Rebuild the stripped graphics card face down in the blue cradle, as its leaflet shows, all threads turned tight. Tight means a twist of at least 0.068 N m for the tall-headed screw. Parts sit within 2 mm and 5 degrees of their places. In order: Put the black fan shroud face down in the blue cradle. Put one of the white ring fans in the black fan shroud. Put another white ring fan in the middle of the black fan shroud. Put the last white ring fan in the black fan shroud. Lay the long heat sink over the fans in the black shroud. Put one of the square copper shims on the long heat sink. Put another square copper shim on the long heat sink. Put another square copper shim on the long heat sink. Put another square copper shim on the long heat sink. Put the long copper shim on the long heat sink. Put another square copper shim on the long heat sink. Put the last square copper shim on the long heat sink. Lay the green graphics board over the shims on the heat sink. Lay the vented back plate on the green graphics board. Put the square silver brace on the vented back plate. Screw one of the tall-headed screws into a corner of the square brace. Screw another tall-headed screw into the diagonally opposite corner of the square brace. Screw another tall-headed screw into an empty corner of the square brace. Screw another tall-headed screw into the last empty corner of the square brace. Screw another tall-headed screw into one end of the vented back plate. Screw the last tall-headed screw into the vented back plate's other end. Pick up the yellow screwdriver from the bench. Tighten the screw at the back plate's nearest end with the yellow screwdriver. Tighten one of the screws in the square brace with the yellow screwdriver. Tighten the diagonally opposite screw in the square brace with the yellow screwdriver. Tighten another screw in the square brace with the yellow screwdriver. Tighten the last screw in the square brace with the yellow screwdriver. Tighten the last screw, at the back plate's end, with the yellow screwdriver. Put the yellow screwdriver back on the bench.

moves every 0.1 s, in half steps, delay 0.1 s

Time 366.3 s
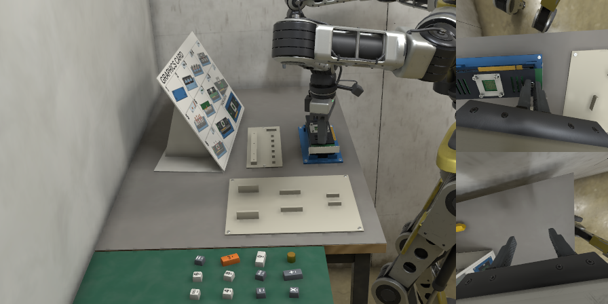C527 R544651693500600500600500497067e616591694 L550665582500600500459500409007e527578522

L500500500500608500500e500494500
L500500500500610500500
L500500500499602501500
L499500499500564500500e501494501
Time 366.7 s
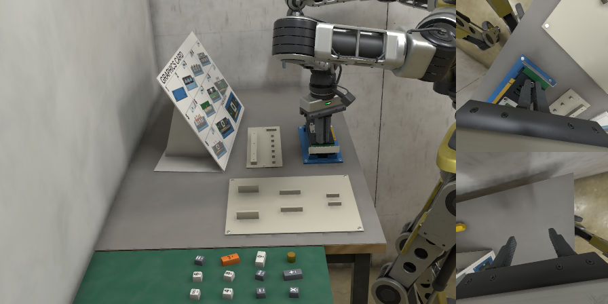C527 R544651693500600500600500497067e616590694 L550665583501600500406501467007e527577522

hold
hold
hold
L500500500500500500510
L500500500500500500506
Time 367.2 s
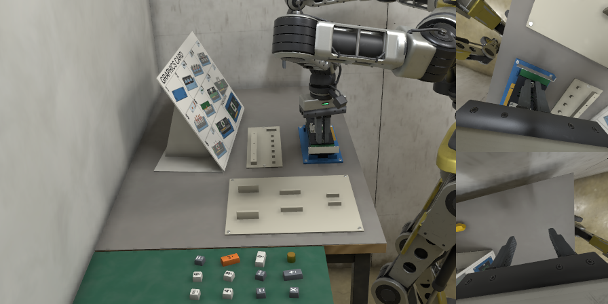C527 R544651693500600500600500497067e616591694 L550665582501600500401501485007e527576522

hold
hold
L501500501500476500500
L501500501500432500500
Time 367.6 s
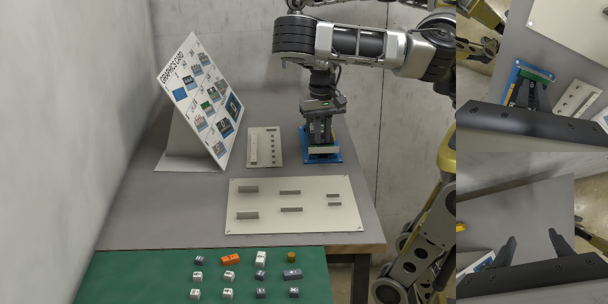C527 R544651693500600500600500497067e616591694 L550665582501600500401501485013e527576522

L500500500500402500500
L499500499500392500500e500502497
L500500500500390500500
L500500500500390500500
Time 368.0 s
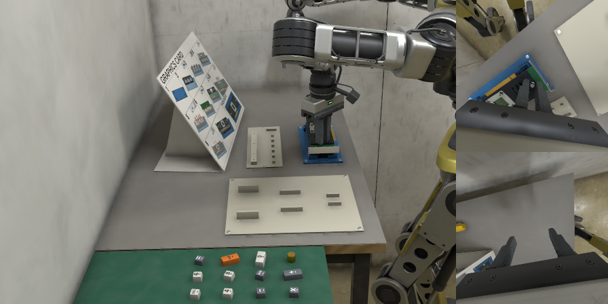C527 R544651693500600500600500497067e616591694 L550665582500600500430500429013e527577522

L500500500500392500500e499504496
L500500500500392500500
L500500500500390500500
L500500500500390500500e499504496
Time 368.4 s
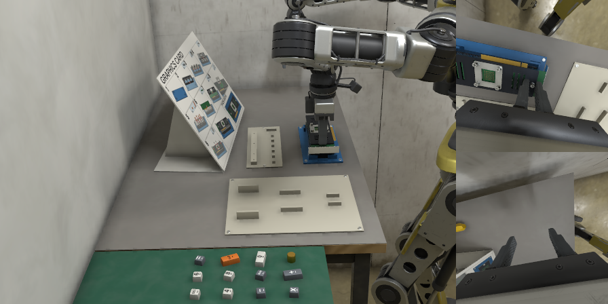C527 R544651693500600500600500497067e616590694 L550665582500600500504500400013e527578522

L500500500500392500500
L500500500501392501500e500502500
L500500500501390501500
L500500500501390499500
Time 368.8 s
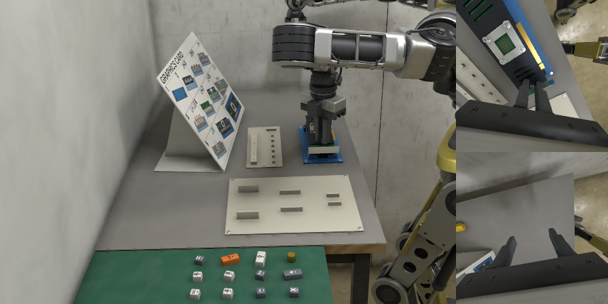C527 R544651693500600500600500497067e616590694 L550665582500600500576500435013e527580521

L500500500501390499500e500504497
L500500500500392500500
L500500500500392500500
L500500500500390500500e500506500
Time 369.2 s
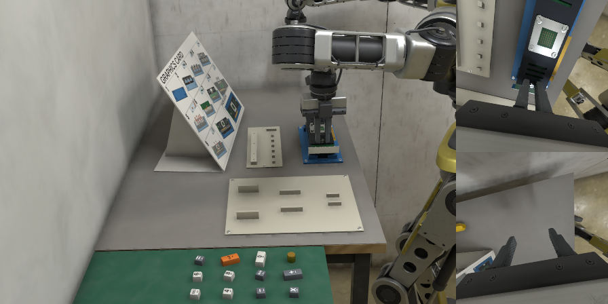C527 R544651693500600500600500497067e616590694 L550665582500600500599500512013e527581521

L500500500500390500500
L500500500500392500500
L500500500500392500500e499504496
L500500500500390500500
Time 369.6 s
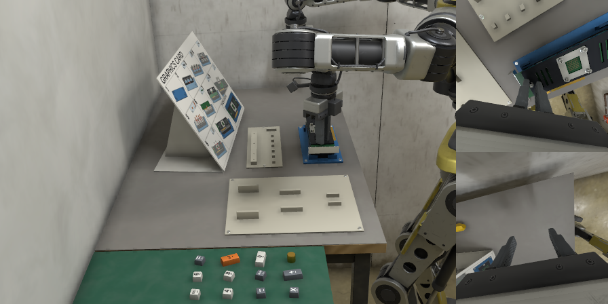C527 R544651693500600500600500497067e616591694 L550665582500600500559500581013e527583520

L500500500500390500500e499504496
L500500500500390500500
L500500500500392500500e499502496
L500500500500392500500
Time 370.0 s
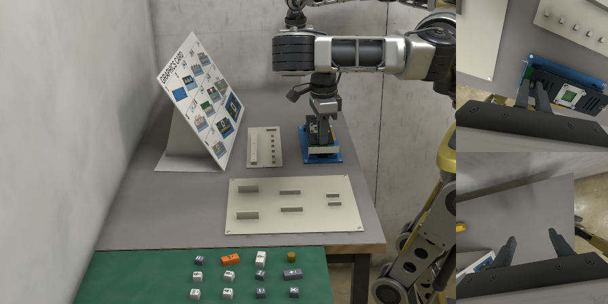C527 R544650693500600500600500497067e616590694 L550665582500600500480500598013e526584520

L500500500500416500500
L500500500500458500500
hold
hold
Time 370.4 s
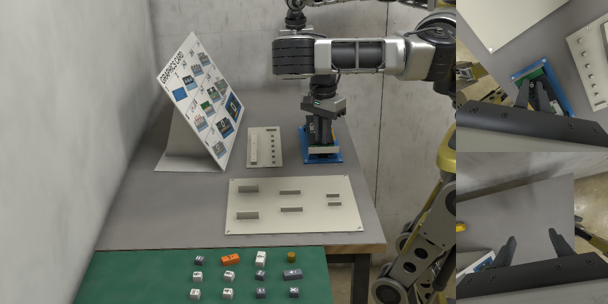C527 R544651693500600500600500497067e616590694 L550665582500600500429500571013e526585519

L500502500500548500487e500492503
L500502500500592500500
L500500500500608500500
L500500500500610500500e501492504
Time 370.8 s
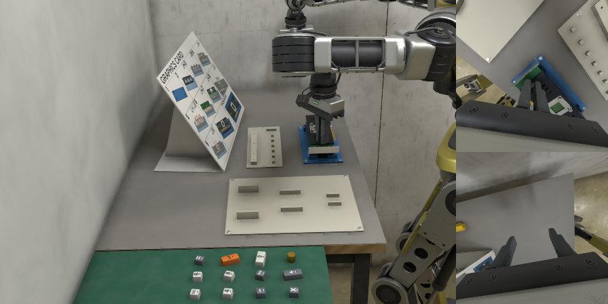C527 R544651693500600500600500497067e616590694 L550665582500600500456500590007e526584519

L500500500500610500500
L500500500500608500500
L499500501500608500500e500492503
L499500501500610500500
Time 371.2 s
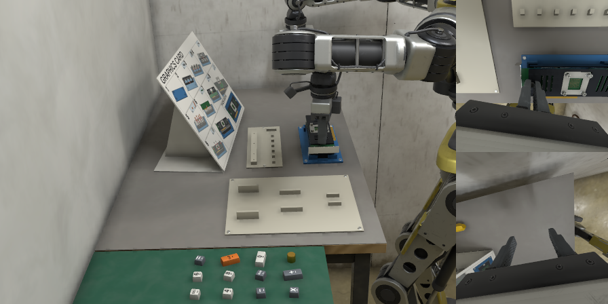C527 R544651693500600500600500497067e616591694 L550665582500600500536500593007e527583520

L500500503500610500500
L500500500500608500500e501492504
L500500500500608500500
L501500501500610500500
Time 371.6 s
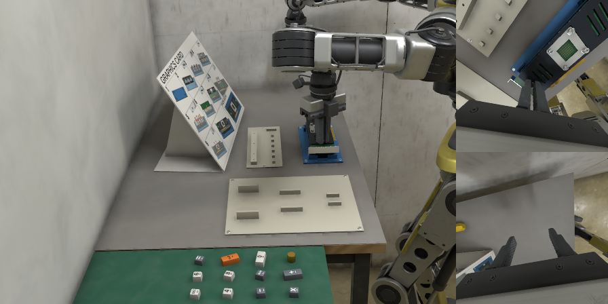C527 R544651693500600500600500497067e616590694 L550665582500600500593500537007e527581521

L501500501500610500500e500494503
L500500503500610500500
L499500501500610500500
L500500500500608500500e501492501
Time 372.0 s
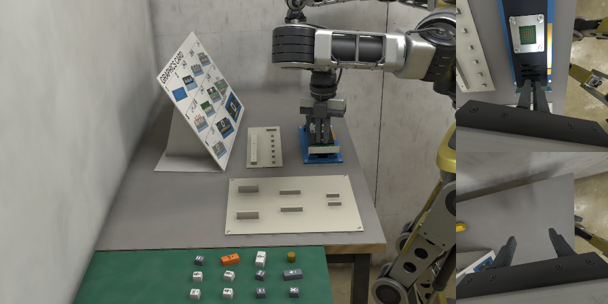C527 R544651693500600500600500497067e616590694 L550665582500600500590500457007e527580521

L500500500500608500500
L501500501500610500500
L500500500500610500500e501492504
L500500500500608500500
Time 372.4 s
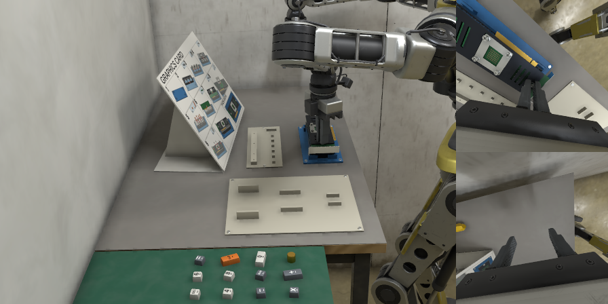C527 R544651693500600500600500497067e616591694 L550665582500600500530500404007e527579521

L500500500500608500500
L500500500500610500500e501494504
L500500500500610500500
L500500500500608500500
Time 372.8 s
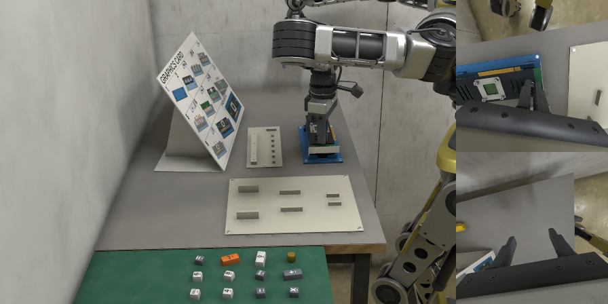C527 R544651693500600500600500497067e616591694 L550665582500600500450500413007e527578522

L500500500500608500500e500494500
L500500500499602501500
L500500500499564501500
L500500500500522500500
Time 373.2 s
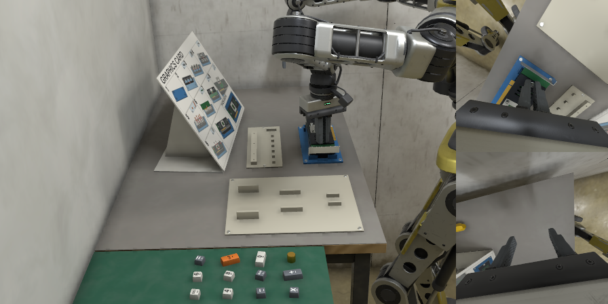C527 R544651693500600500600500497067e616591694 L550665582500600500403500475007e527577523

hold
hold
L500500500500500500510
L500500500500500500506
